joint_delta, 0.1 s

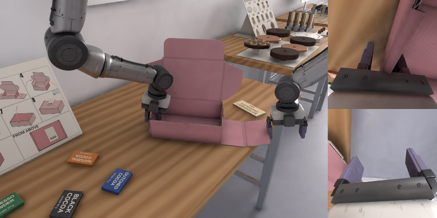R joints -46 31 -27 93 -5 -49 72, -46 -320 822, -7 -14 -99, -47 -87 16, 93. L joints 8 23 -82 88 6 -74 51, 182 97 831, 8 15 -99, -47 -87 -17, 37. Torso joints 653. Base. Camera -633 305 1351, 83 -25 -49, -30 -95 -1

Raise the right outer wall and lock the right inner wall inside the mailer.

R497504498516511518496501 L500498499486498509499500 B500500500
